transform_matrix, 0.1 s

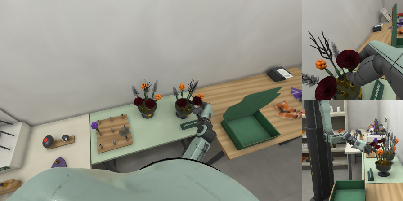R 664 89 215, 42 71 -57, 89 -46 7, 0, tips 20 43 149, 22 69 150, 8 54 78, -13 51 69. Base. Head 33 53. Camera 92 40 936, 50 33 -80, 55 -84 0
matrix: 0.209 0.885 0.416 0.664 0.532 -0.459 0.711 0.089 0.821 0.073 -0.567 0.215; gripper: 0.000; thumb: 0.020 0.043 0.149; index: 0.022 0.069 0.150; middle: 0.008 0.054 0.078; ring: -0.013 0.051 0.069
base: 0.000 0.000 0.000
head: 0.577 0.926

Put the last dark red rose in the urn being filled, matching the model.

matrix: 0.204 0.885 0.419 0.665 0.529 -0.459 0.714 0.092 0.824 0.076 -0.562 0.206; thumb: 0.021 0.049 0.147; index: 0.022 0.064 0.149
